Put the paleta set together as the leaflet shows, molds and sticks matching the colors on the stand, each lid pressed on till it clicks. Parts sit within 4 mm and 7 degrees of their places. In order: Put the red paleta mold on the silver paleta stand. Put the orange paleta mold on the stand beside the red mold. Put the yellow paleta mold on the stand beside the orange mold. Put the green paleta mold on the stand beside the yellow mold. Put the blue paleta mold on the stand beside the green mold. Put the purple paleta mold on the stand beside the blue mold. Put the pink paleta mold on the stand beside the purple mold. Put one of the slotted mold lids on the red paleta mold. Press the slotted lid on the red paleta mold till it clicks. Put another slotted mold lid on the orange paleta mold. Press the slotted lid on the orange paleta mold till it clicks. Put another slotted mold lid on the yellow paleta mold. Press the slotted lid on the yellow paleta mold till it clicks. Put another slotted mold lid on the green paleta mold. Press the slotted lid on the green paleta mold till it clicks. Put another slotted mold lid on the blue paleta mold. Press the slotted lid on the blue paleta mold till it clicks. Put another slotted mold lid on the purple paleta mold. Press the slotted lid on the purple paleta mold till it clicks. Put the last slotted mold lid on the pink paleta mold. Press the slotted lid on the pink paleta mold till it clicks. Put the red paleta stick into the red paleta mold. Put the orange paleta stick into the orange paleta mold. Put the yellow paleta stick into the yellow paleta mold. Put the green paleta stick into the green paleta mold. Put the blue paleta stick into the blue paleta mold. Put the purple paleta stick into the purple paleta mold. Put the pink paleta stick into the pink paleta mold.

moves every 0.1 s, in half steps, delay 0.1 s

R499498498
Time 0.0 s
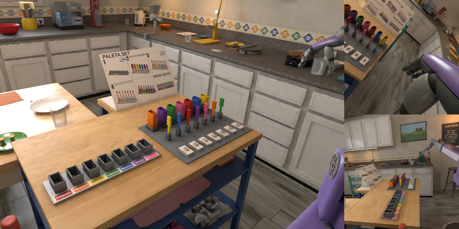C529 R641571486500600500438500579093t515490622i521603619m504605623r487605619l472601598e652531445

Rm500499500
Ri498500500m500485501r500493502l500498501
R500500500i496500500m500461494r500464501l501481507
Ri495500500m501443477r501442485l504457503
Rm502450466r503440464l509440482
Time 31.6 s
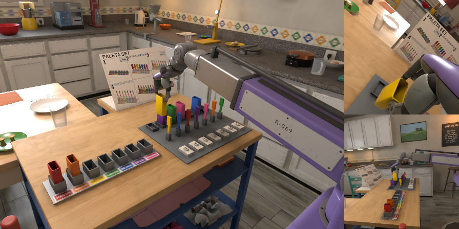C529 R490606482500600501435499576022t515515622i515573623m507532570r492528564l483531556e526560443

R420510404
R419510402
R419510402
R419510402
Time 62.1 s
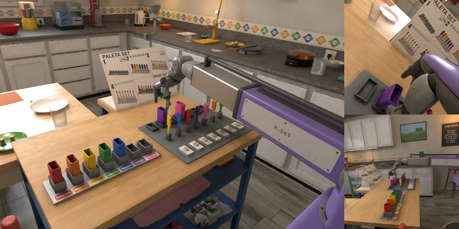C529 R493622503500600500435500576038t515508622i515586623m506536587r491532578l482532570e527574463

hold
R503498498500500500500
hold
R502500499
R499514498
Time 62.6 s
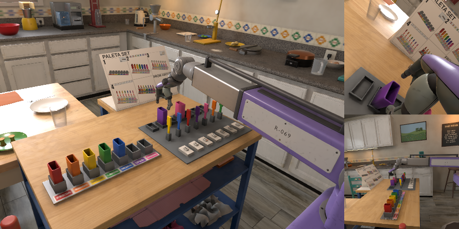C529 R494623503500600500435500576038t515508622i515586623m506536587r491532578l482532570e528574463

R496528498i500497500
R497536499t500504499i500494500
R500532500i500496500
R502522499t500503500i500495500
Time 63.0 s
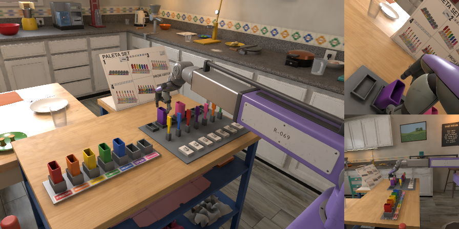C529 R493629503500600500435500576033t515511622i515581623m506536587r491532578l482532570e527580463

Rt500502500i500493500
hold
Rt500503500i500494500
Rt500503500
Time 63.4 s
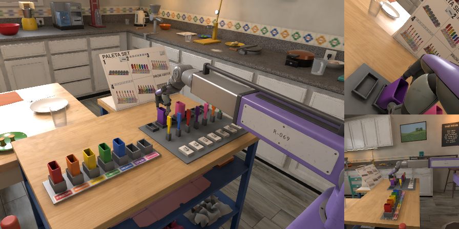C529 R493631503500600500435500576028t515513622i516575623m506536587r491532578l482532570e527581463

Rt500502500i500502500
Rt500503500i500497500l501500500
Rt500507499i500492499m500499496r500499496l501500497
Rt501511499i501487499m500498496l502499496
Rt501511498m500498496r500499496
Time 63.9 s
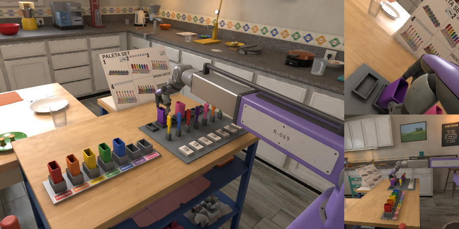C529 R493631503500600500435500576025t515515622i515574623m506536585r491531577l482532568e527581463

Rt501513498i501487499m500498496r500499496l502499496
Rm500498496r500499496l501499496
Ri501487498m500499496r500499496l501499496
Rm501499496r500499496l501499496
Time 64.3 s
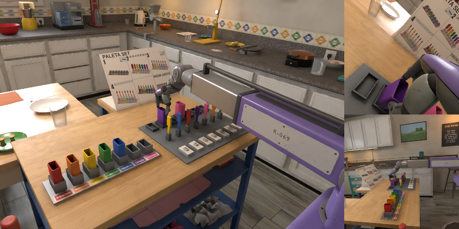C529 R493631503500600500435500576023t515515622i515573623m506533579r492530572l483530562e527581463

R501498497m501499496r500499496l501500497
Rm500499496r500499496
Rm500499496r500499496l500501498
hold
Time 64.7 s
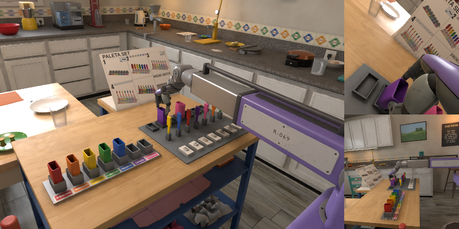C529 R493631503500600500435500576022t515515622i515573623m507532575r492529568l484530559e527581463

Rm500500497r500500496l500501499
R503484498
R501460494
R492444474m500501498r500500497
R475446440
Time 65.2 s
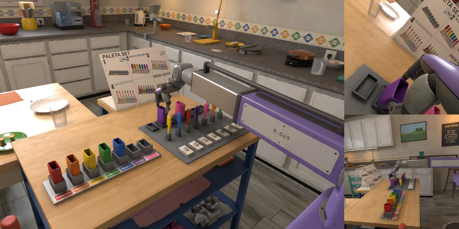C529 R493626503500600500435500576022t515515622i515573623m507532571r492528565l483531557e527576462

R461456408
R455468391
R453476385
R452480386
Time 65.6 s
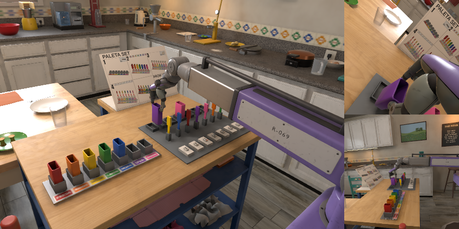C529 R486619488500600500435500576023t515515622i515573623m507533570r492528564l483531557e522571449

R452484386
R451486384
R453490385499500503500
R453494385
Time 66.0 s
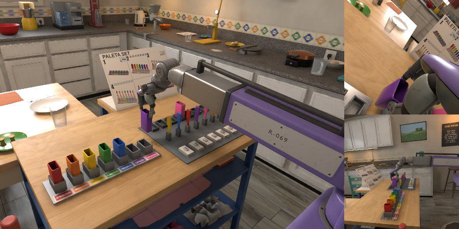C529 R475616463500600500436500576023t515515622i515573623m507533570r492528564l483531557e514569425

R457502397
R467514421
R480518451
R492510477
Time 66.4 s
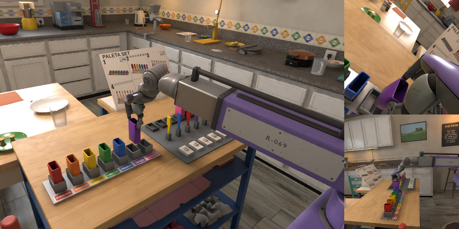C529 R468617446499600501436499577023t515515622i515573623m507533570r492528564l483531557e509570412

hold
hold
hold
Rt500513498l501500500
hold
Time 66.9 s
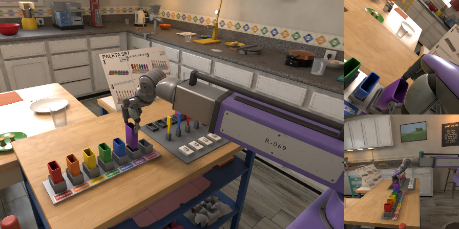C529 R467619443499600500436499576023t515515622i515573623m507533570r492528564l483531557e508571410

R504498502
hold
hold
hold
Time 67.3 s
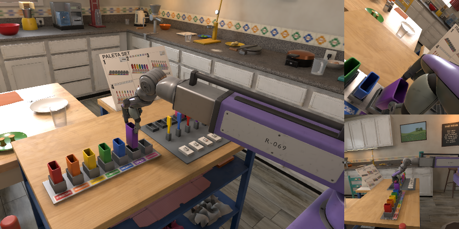C529 R467619444499600500436499576023t514515622i515573623m507533570r492528564l483531556e508571410

R502502499501502497500
R502508499
R502514499
R504518499
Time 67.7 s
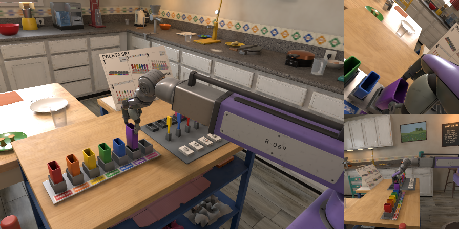C529 R467620443501600500436500577023t514515622i515573623m507533570r492528564l483531556e508572410

R504526499
R503532501
R503538501
R503538501
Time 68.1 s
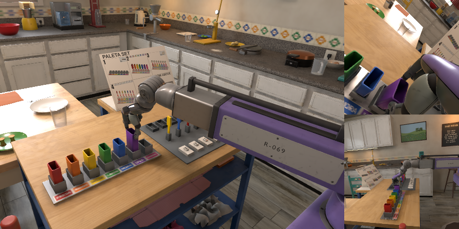C529 R467627443501600500436500577023t514515622i515573623m507533570r492528564l483531556e508577410

R503524501
R502510499
hold
hold
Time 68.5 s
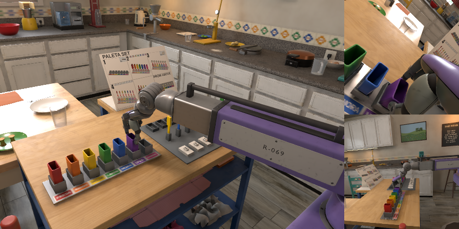C529 R467630443501600500436500577023t514515622i515573623m507533570r492528564l483531556e508580410

hold
Rt501507499i501494499r500500499
R503496501t500501500i500501500r500500499
Rt500499500r499500500
Rr499500500
Rt500499500i500499500r500500499
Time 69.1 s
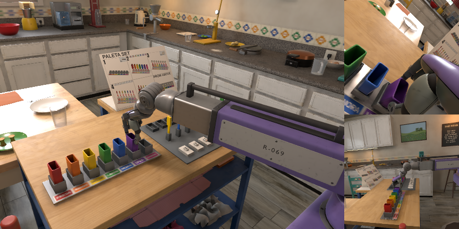C529 R467630443501600500436500577025t514514622i515575623m507533570r492528564l483531556e508580410

Rt500498500i500501500r500500499
Rt500495500i500505500m500500501r500500501l500500501
Rt500495500i500508500m500502505r500501505l499500502
Rt500498500m500502509r500501506l499500508
Rt500501500m499502509r499503507l500499508
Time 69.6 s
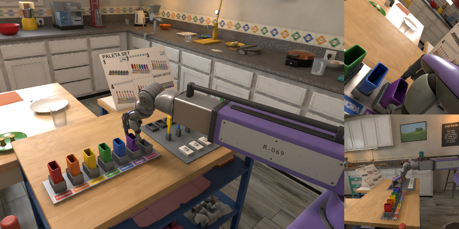C529 R467630443501600500436500577034t514509622i515581623m507534573r492529567l483531558e508580410

Rt501503500m499502508r499502508l500501509
Rm500501504r499501507l500501507
Rm500501503
Rm500501503r500500502
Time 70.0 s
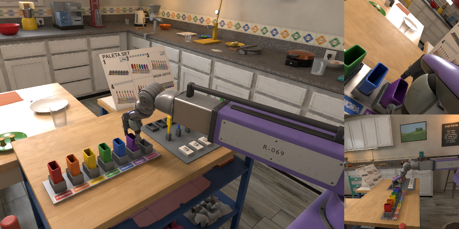C529 R467630443501600500436500577033t515511622i515584623m507536582r491531577l482531568e508580410

Rl500501502
hold
Rm500500502
R503494501t500498500i500502500
R503472501t500497500i500503500
R506448506m500500501
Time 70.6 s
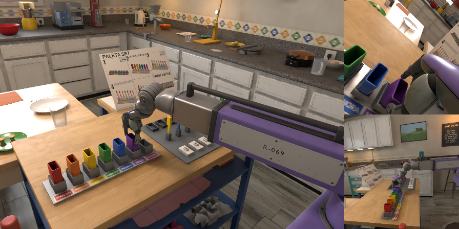C529 R467629443501600500436500577034t515511622i515585623m506536586r491531579l482532570e508580410

R521436529
R538438559
R555454584
R560470595
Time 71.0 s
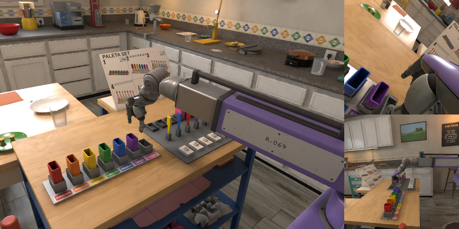C529 R472618453501600500436500577037t515509622i515586623m506536587r491531579l482532570e512570418

R563482600
R563488600
R566494600
R566496600
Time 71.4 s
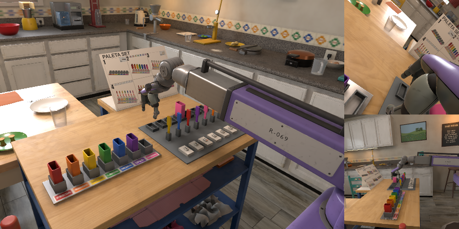C529 R483615469500600500436500577037t515509622i515586623m506536587r491531579l482532570e519568430

R565496599
R565496599500500500500
R566498600
R564500602
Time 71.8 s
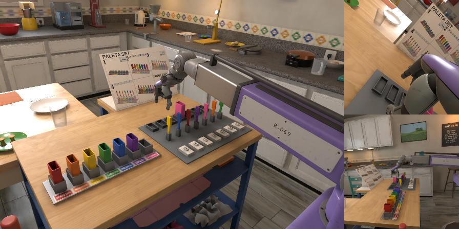C529 R495615489500600499436501577037t515509622i515586623m506536587r491531579l482532570e528567447

R563502600
R562504598
R562512595
R559522590
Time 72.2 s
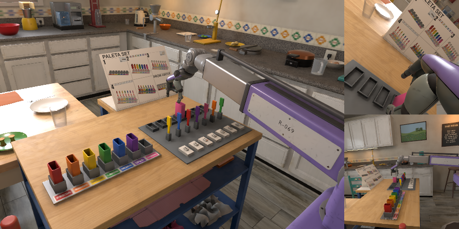C529 R506616508500600499436501577037t515509622i515586623m506536587r491531579l482532570e538568465

R546534570
R531538544
R515526519
hold
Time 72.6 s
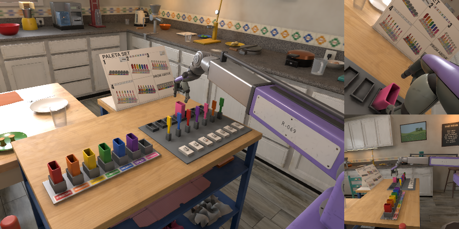C529 R514623521500600499436501577037t515509622i515586623m506536587r491531579l482532570e545574479

hold
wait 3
R501498497
hold
R501498497
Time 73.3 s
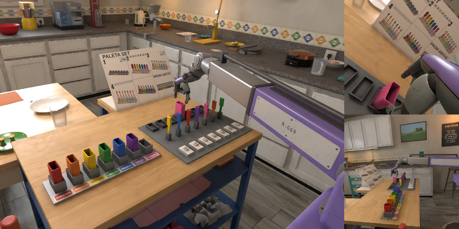C529 R514623521501600500436501577037t515509622i515586623m506536587r491531579l482532570e545574479

R501496497
hold
hold
R500514500
R501530502499498503500t500502500i500498500
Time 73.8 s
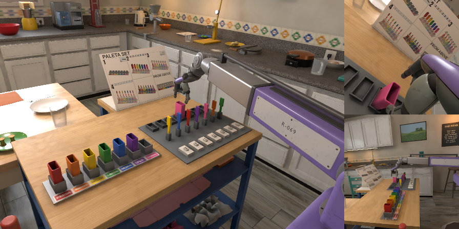C529 R514623521501600500436501577037t515509622i515586623m506536587r491531579l482532570e545574479

R500540500t500506500i500494500
R502534499t500505500i500496500
R501520497t500503500i500495500
R502506499i500493500
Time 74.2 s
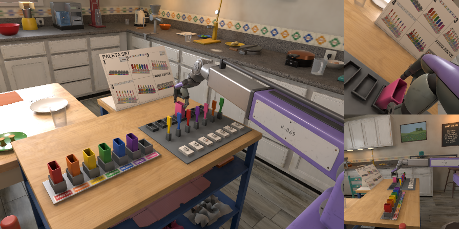C529 R514631521500600499435500576029t515514622i515581623m506536587r491531579l482532570e545581479

hold
Rt500502500i500494500
Rt500503500i500496500
Rt500501499i500499500
Rt500505499i500495500m500499499r500500498l501500499
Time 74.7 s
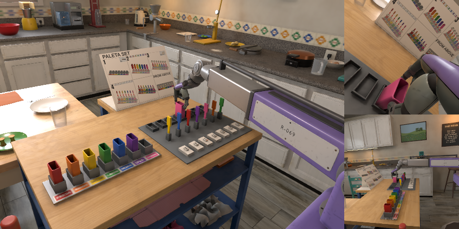C529 R514631521499600499435500576026t515515622i515575623m506536587r491531579l482532570e545581479

Rt501510498i501490499m500498496r500499496l501499496
Rt501512498i501488499l502499496
Rt500513498i501487498m500498496r500499496l502499496
Rm500498496r500499496l502500496
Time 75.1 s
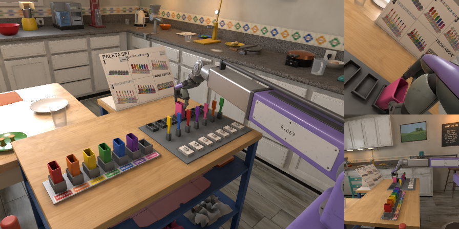C529 R514631521499600499435500576023t515516622i515574623m507535583r492530575l483531566e545581479

R502486499m500498496r500499496l501499496
R501464497t501513498m500499496r500499496l501499496
R487446484m500499496r500499496l500499496
R463446462m500499496r500499496
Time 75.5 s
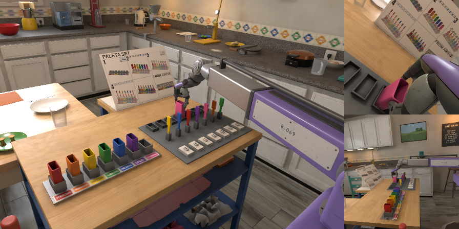C529 R514627521499600500435500576022t515516622i515574623m507533578r492529571l484530561e545576479

R439456440502500499500m500499496r500499496
R426470424m500499496r500499496l500501499
R422480417
R423484414501500502500m500500497r500500497l500501499
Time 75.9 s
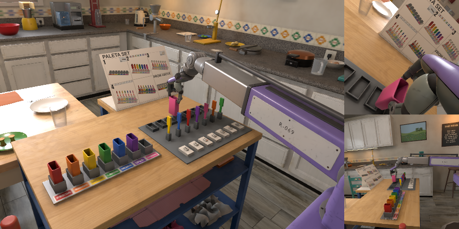C529 R504620511500600500436500576022t515516622i515574623m507531574r492528568l484530558e537572470

R428486411
R435488404
R443488399m500501498r500501498
R453488395
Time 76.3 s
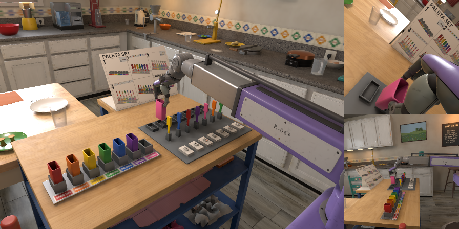C529 R488617492499600501436499577022t515516622i515574623m507531571r492528566l483531557e523570450

R462488391501500502500
R472488387
R477490384
R481496386500500500500
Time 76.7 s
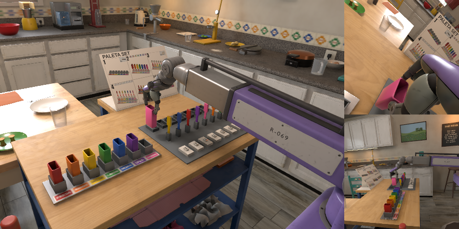C529 R481616474499600502436498577022t515516622i515574623m507532569r492529565l483531557e520569435

R484508403
R488520427
R493520457
R499512479
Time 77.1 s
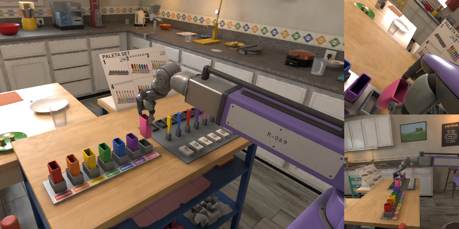C529 R478617455499600503436497577022t515516622i515574623m507532569r492529565l483531557e518570418

hold
hold
hold
hold
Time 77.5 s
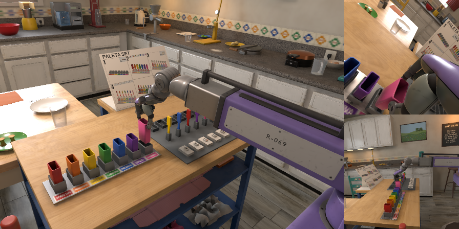C529 R477619452499600502436498577022t515516622i515574623m507532569r492529565l483531557e518572416

hold
R504498502
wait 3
R502502499497500499500
R502508499
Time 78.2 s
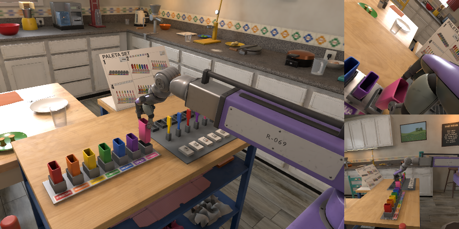C529 R477619452499600502436498577022t515516622i515574623m507532569r492529565l483531557e518572416

R502514499497502499500
R503518498
R503526498
R502532499
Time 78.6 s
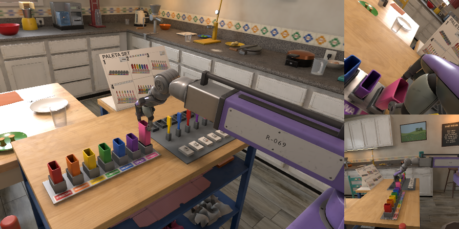C529 R477622452500600500436500577022t515516622i515574623m507532569r492529565l483531557e517574417

R503538501
R503538501
R503524501
hold
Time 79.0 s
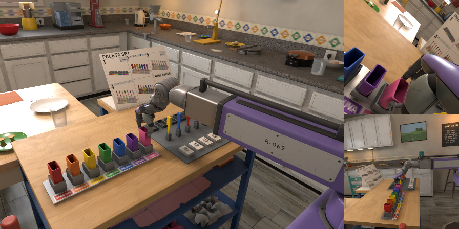C529 R477629452500600500436499577022t515516622i515574623m507532569r492529565l483531557e517579416

hold
hold
Rt501507499i501494499
Rt500501500i500501500r500500501
Rt500499500r500500501
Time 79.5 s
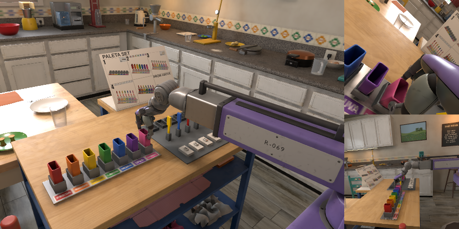C529 R477630452500600500437499577023t515515622i515575623m507532569r492529565l483531557e517581416

Rr500500499
Rt500499500i500499500r500500499
Rt500498500i500501500
Rt500495500i500505500m500500501r500500501
Ri500508500m500501508r500500503l500500502
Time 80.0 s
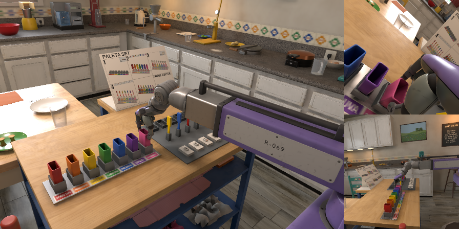C529 R477630452500600500437499577025t515513622i515576623m507532569r492528566l483531557e517580416

Rt500498500i500506500m500502509l499500509
Rt500501500m500503510r499502506l499500507
Rt500502500m499503509r499502506l499501509
Rm499502507r499502506
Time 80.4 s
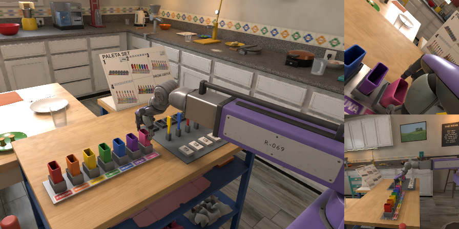C529 R477630452500600500437499577033t515510622i515583623m507535580r492529571l482531564e517580416

Rm500501505r500501503l500501506
Rr500501503l501501502
Rl501501502
hold
hold
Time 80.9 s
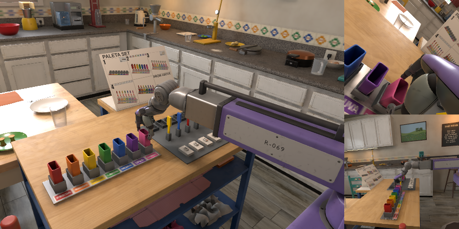C529 R477630452500600500437499577033t515511622i515583623m507536586r491531578l482532570e517580416

R502480499
R502462499
R503454501
R503460501
R503476501
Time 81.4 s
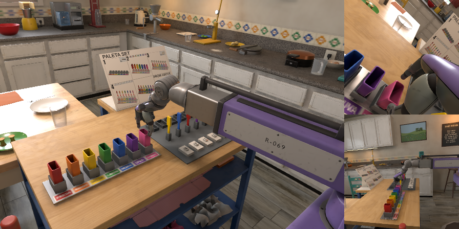C529 R477624452500600500437499577033t515511622i515583623m507536586r491532578l482532570e517575416

hold
hold
hold
B500504500
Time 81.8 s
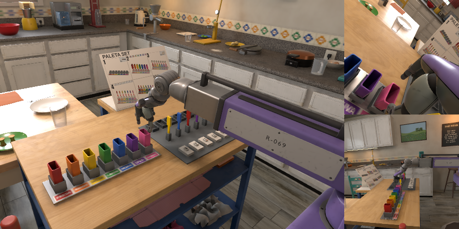C529 R477622452500600500437500577033t515511622i515583623m507536586r491532578l482532570e517574416

B499515500
B497530500
B496543500
B495553501
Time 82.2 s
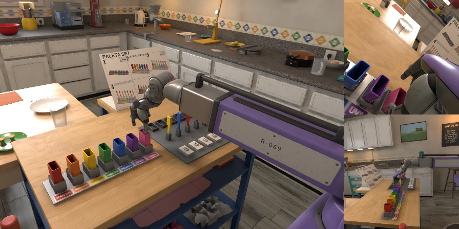C529 R472622447499600500437500577033t515511622i515583623m507536586r491532578l482532570e513574412

B495557501
B495555501
B496547500
B497536500
